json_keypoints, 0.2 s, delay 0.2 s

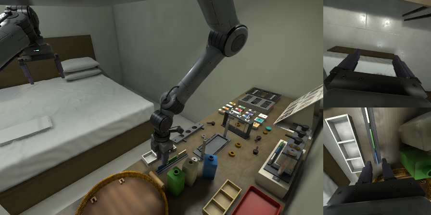R 123 -279 874, 0 0 -100, -100 5 0, 30. L 505 -1 1217, 0 0 -100, 0 100 0, 94. Base. Camera -247 21 1423, 67 -54 -51, -64 -77 -1
{"right": {"points": [123.5, -279.2, 994.3, 147.9, -280.8, 874.2, 98.1, -278.1, 874.4]}, "left": {"points": [505.2, -0.9, 1337.0, 505.2, 56.2, 1217.1, 505.2, -57.8, 1217.0]}, "base": [0.0, 0.0, 0.000]}

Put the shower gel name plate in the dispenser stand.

{"right": {"points": [123.5, -280.8, 976.1, 145.1, -281.5, 856.1, 101.6, -279.2, 856.2]}, "left": {"points": [505.2, -1.1, 1337.0, 505.2, 55.9, 1217.0, 505.2, -58.1, 1217.0]}, "base": [0.1, 0.2, 0.000]}
